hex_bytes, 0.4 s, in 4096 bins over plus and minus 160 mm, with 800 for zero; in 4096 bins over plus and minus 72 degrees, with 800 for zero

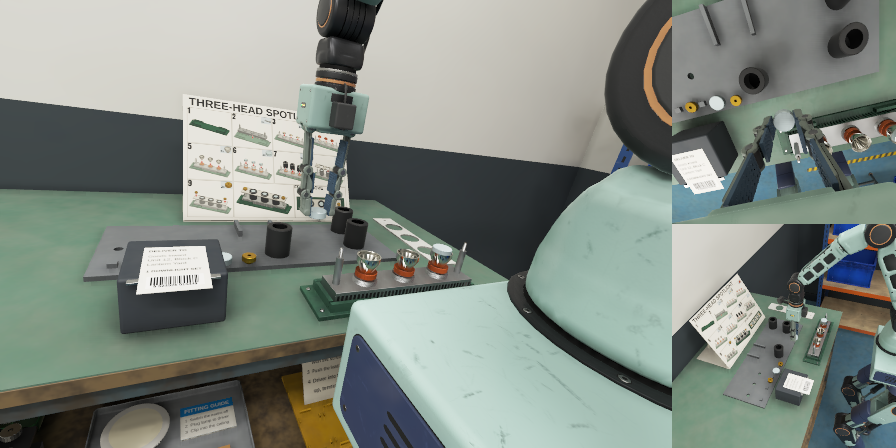R -6 156 548, 0 100 1, 90 0 43, 31. Base. Camera 291, 5 33 94, 99 -15 0

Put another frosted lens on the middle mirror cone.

4ADC5380D8048027FFD09800800800
